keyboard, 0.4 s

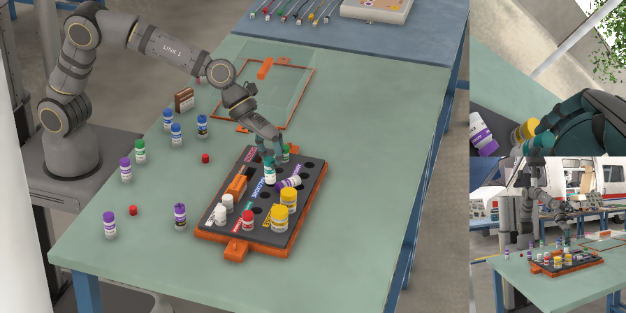R 72 993 1388, 12 99 -10, 72 -15 -68, 15, tips 12 24 104, 19 49 105, 3 53 105. Camera 1120, 0 58 82, 100 1 0

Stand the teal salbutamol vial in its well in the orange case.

> a18 f28 s31 e4 x14
